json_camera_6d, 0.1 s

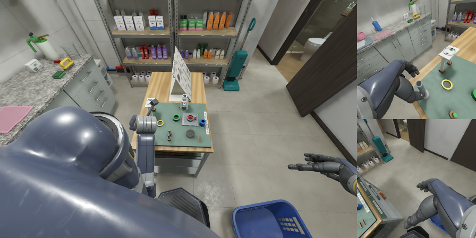R 429 149 416, -39 12 91, 90 -16 40, 96, tips 15 -12 123, 21 106 124, 4 106 125, -13 107 122, -28 104 102. L -183 28 656, 16 28 95, 91 32 -25, 48, tips 15 -16 124, 24 -78 125, 6 -78 125, -10 -40 66, -21 -39 59. Head 32 53. Camera 726, -1 -60 -80
{"right": {"position": [0.429, 0.149, 0.416], "rotation": [-0.196, -0.979, 0.049, 0.901, -0.160, 0.403], "gripper": 0.096, "thumb": [0.015, -0.012, 0.123], "index": [0.021, 0.106, 0.124], "middle": [0.004, 0.106, 0.125], "ring": [-0.013, 0.107, 0.122], "little": [-0.028, 0.104, 0.102]}, "left": {"position": [-0.183, 0.028, 0.656], "rotation": [0.373, -0.906, 0.202, 0.915, 0.321, -0.246], "gripper": 0.048, "thumb": [0.015, -0.016, 0.124], "index": [0.024, -0.078, 0.125], "middle": [0.006, -0.078, 0.125], "ring": [-0.010, -0.040, 0.066], "little": [-0.021, -0.039, 0.059]}, "head": [0.558, 0.929]}

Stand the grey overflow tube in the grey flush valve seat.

{"right": {"position": [0.429, 0.149, 0.416], "rotation": [-0.195, -0.980, 0.049, 0.902, -0.159, 0.402], "gripper": 0.096, "thumb": [0.015, -0.012, 0.123], "index": [0.021, 0.106, 0.124], "middle": [0.004, 0.106, 0.125], "ring": [-0.013, 0.107, 0.122], "little": [-0.028, 0.104, 0.102]}, "left": {"position": [-0.183, 0.028, 0.656], "rotation": [0.373, -0.906, 0.202, 0.914, 0.322, -0.246], "gripper": 0.042, "thumb": [0.015, -0.020, 0.124], "index": [0.024, -0.074, 0.125], "middle": [0.006, -0.074, 0.125], "ring": [-0.010, -0.041, 0.067], "little": [-0.021, -0.039, 0.059]}, "head": [0.558, 0.929]}
